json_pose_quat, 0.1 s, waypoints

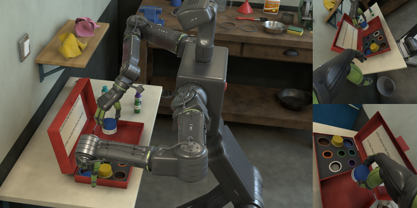R 366 40 967, 1 0 -100, 70 72 1, 50, tips 15 13 124, 24 78 126, 6 79 125, -10 43 56, -22 41 51. L 321 401 1003, 1 1 -100, -35 94 0, 63, tips 15 -8 125, 24 -85 126, 7 -86 126, -10 -40 66, -22 -39 60. Base. Camera -25 1432 1965, 12 -84 -53, -98 -17 5
{"right": {"position": [0.366, 0.040, 0.967], "rotation": [0.003, 0.377, 0.926, 0.002], "gripper": 0.050, "thumb": [0.015, 0.013, 0.124], "index": [0.024, 0.078, 0.126], "middle": [0.006, 0.079, 0.125], "ring": [-0.010, 0.043, 0.056], "little": [-0.022, 0.041, 0.051]}, "left": {"position": [0.321, 0.401, 1.003], "rotation": [0.007, -0.178, 0.984, 0.002], "gripper": 0.063, "thumb": [0.015, -0.008, 0.125], "index": [0.024, -0.085, 0.126], "middle": [0.007, -0.086, 0.126], "ring": [-0.010, -0.040, 0.066], "little": [-0.022, -0.039, 0.060]}, "base": [0.000, 0.000, 0.000]}

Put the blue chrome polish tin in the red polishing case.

{"right": {"position": [0.359, 0.068, 0.966], "rotation": [0.003, 0.386, 0.922, 0.005], "gripper": 0.036, "thumb": [0.016, 0.034, 0.121], "index": [0.023, 0.068, 0.124], "middle": [0.006, 0.068, 0.123], "ring": [-0.011, 0.043, 0.055], "little": [-0.021, 0.041, 0.052]}, "left": {"position": [0.320, 0.400, 1.004], "rotation": [0.007, -0.174, 0.985, 0.003], "thumb": [0.015, -0.007, 0.125], "little": [-0.021, -0.039, 0.060]}}
